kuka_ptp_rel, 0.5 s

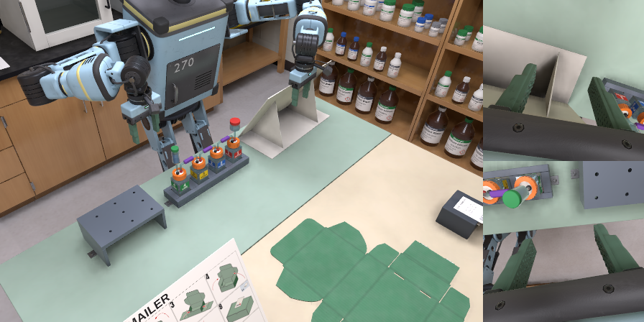R joints 116 81 -86 123 100 -103 36, 342 -393 299, 0 -1 -100, 12 -99 1, 70. L joints 120 32 -104 92 -76 84 -115, 503 159 262, 0 0 -100, 12 -99 0, 62. Torso joints 493. Base. Camera 1244 -887 1044, -53 54 -65, 70 71 2

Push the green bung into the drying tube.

END
